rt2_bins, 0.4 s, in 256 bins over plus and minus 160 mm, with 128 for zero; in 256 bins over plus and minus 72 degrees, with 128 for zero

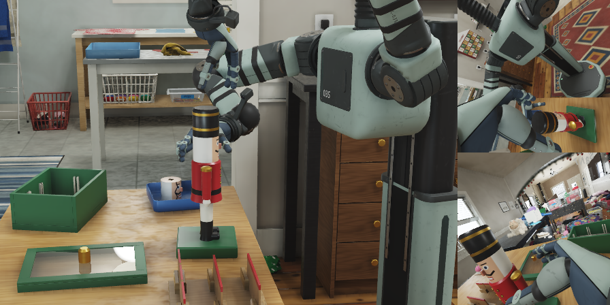R 442 25 187, 26 93 -25, 96 -27 1, 81, tips 13 -8 104, 18 87 105, 3 88 105, -11 87 102. L 457 156 345, 17 -4 -99, 78 61 11, 80, tips 13 7 104, 20 -85 105, 5 -87 105, -8 -34 55. Base. Camera 839 1337 530, -31 -92 -25, -95 32 0

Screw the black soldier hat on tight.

0 119 97 140 128 128 128 0 128 128 128 128 128 128 128 129 128 128 129 128 125 155 138 122 120 159 0 128 128 128 128 128 128 128 128 128 128 128 128 128 128 128
